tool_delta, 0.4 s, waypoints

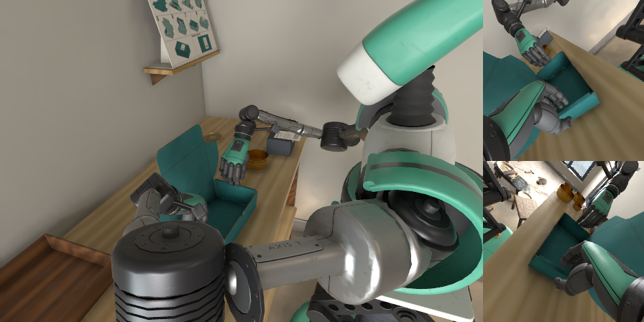R -15 534 748, -2 100 -1, -43 -1 -91, 26, tips 15 26 124, 21 67 125, 4 67 125, -13 68 122, -27 70 109. L -128 532 522, -1 100 1, -45 0 -89, 26, tips 15 -26 124, 21 -67 125, 4 -67 125, -12 -68 121, -27 -69 109. Base. Camera 628, -1 52 85, 100 1 0

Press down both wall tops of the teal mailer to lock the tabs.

R500491516500500501500t500500499i500499500m500500500r500500500l500500500 L501509517500501498501t500500500i500500500m500499500r500500500l500501500
